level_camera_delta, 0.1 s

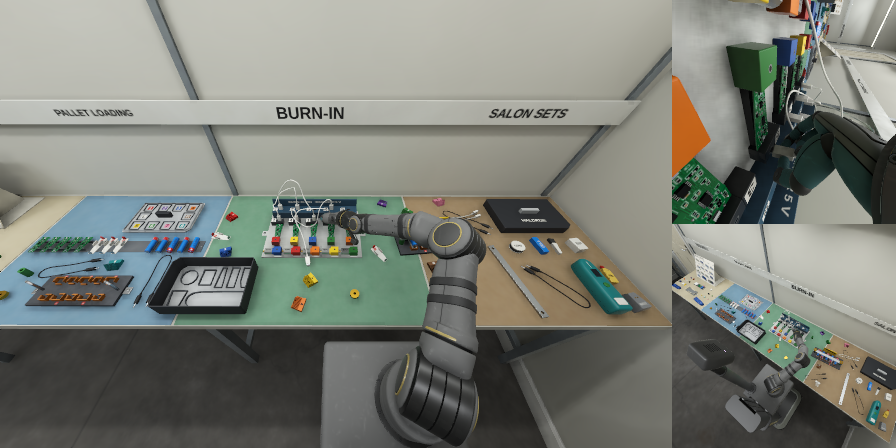R -20 657 629, 3 62 78, -100 -5 8, 1, tips 9 29 90, 15 48 93, 6 38 53. Base. Head 0 48. Camera 699, 0 74 67, 100 0 0

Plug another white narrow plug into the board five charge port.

R503503500500500500499t505506497i502491495m500500499 B500500500
